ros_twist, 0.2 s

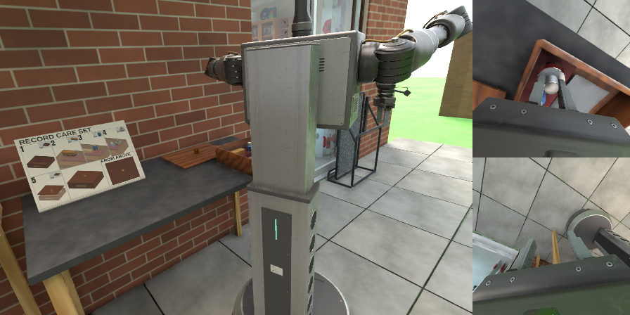R 537 -238 182, 0 0 -100, -91 -41 0, 62. L 426 360 81, 0 0 -100, -7 -100 0, 25. Base. Camera -832 -285 491, 79 51 -35, 52 -85 -7

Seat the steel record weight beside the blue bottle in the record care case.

right_twist: {linear: {x: 0.000, y: 0.000, z: 0.000}, angular: {x: 0.00, y: 0.00, z: 0.00}}
right_gripper: {position: 0.062}
left_twist: {linear: {x: -0.001, y: 0.001, z: -0.019}, angular: {x: 0.00, y: 0.00, z: 0.00}}
left_gripper: {position: 0.000}
cmd_vel: {linear: {x: 0.000, y: 0.000}, angular: {z: 0.00}}
